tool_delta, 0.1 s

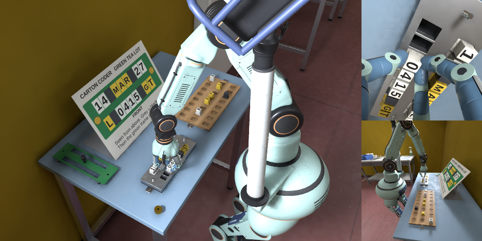R -54 1008 773, 1 100 2, -84 0 55, 11, tips 0 -27 147, 7 2 146, -6 2 147. Base. Camera 1049, 0 71 71, 100 0 0

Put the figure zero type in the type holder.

R500499501500500500489t500512495i494491494m505492496
